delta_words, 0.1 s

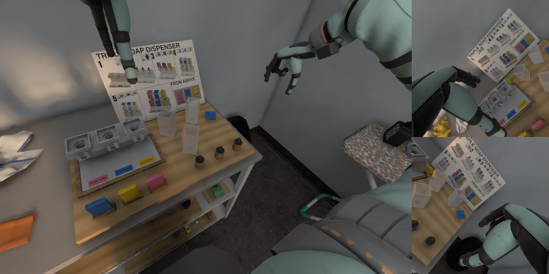R 203 214 399, 0 100 0, -56 0 83, 40, tips 13 2 105, 13 74 106, 5 36 63. L -116 111 246, 0 100 0, 51 0 -86, 81, tips 13 10 103, 18 -89 104, 3 -90 105. Base. Head -31 41. Camera 1368, 5 74 67, 100 -6 0

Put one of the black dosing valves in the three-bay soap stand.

R left 10 down 43 away 3 ccw 5 close 13t500512500i500493500m500500501 L right 0
